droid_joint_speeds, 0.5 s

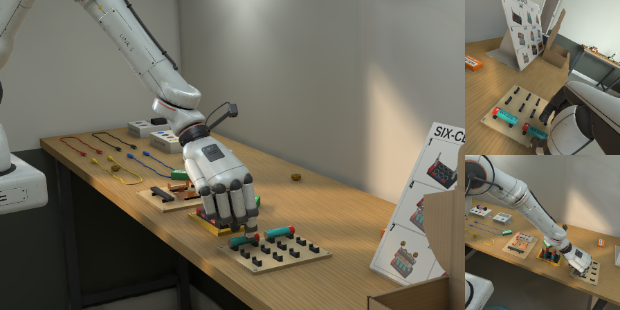R joints 44 28 116 -89 25 123, 457 -472 53, 19 -2 -98, -8 -100 0, 21, tips 21 36 176, 22 96 178, 9 61 105, -14 57 94, -30 56 85. Torso joints 510. Camera -331 -1728 567, 51 83 -24, 85 -53 -3

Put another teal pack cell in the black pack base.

[0.00, 0.08, -0.01, -0.19, -0.01, 0.20, 0.94, 0.000, 0.007, 0.000, 0.001, -0.011, 0.001, 0.000, 0.000, -0.004, 0.000, -0.002, -0.002, -0.002, 0.002, -0.002, 0.000]
